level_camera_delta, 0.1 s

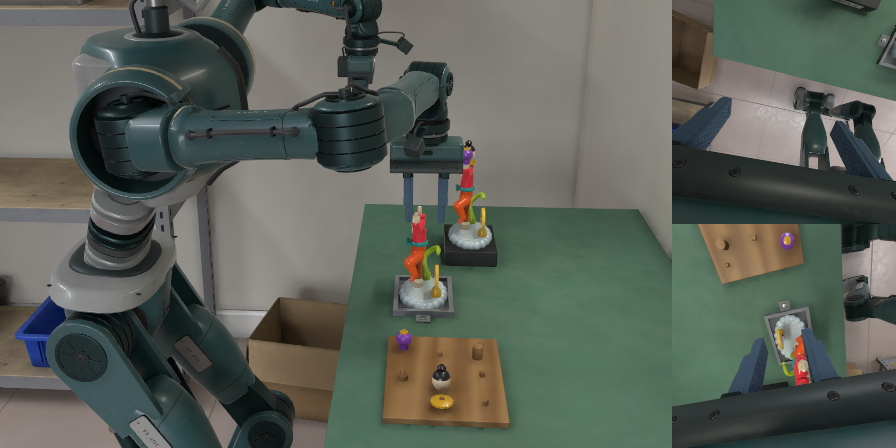R 134 509 1321, 0 100 -1, -100 1 9, 39. L 44 451 1711, 0 100 0, -8 0 -100, 110. Base. Camera 702, 0 37 93, 100 1 0

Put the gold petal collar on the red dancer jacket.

R500519449500500500508 L500500500 B500500500
